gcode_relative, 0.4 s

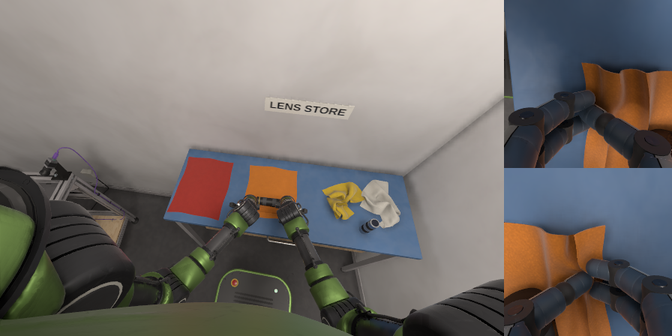R 438 -78 856, 0 1 -100, -100 -1 0, 0, tips 0 -5 143, 12 7 145, -12 7 145. L 415 75 859, 0 0 -100, 100 1 0, 0, tips 0 1 144, 12 -2 146, -12 -2 146. Base. Camera 99 11 1818, 51 9 -86, 17 -99 0

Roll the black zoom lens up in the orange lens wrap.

T2 G91 G1 X0.0 Y0.3 Z11.7
T2 M100 (thumb) 0.0 20.4 8.1
T2 M100 (index) 0.0 -17.5 5.6
T2 M100 (middle) 0.0 -17.5 5.6
